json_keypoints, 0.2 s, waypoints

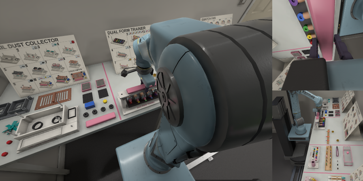R 345 -22 130, 0 0 -100, -100 0 0, 39. Base. Camera 13 154 502, 61 -25 -75, -38 -92 0
{"arm": {"points": [344.1, -22.1, 250.2, 374.1, -22.4, 130.3, 315.0, -22.2, 130.1]}, "base": [0.0, 0.0, 0.000]}

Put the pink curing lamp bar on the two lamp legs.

{"arm": {"points": [343.9, -22.0, 244.2, 369.2, -22.4, 124.4, 319.8, -22.2, 124.1]}, "base": [0.1, 0.0, 0.000]}
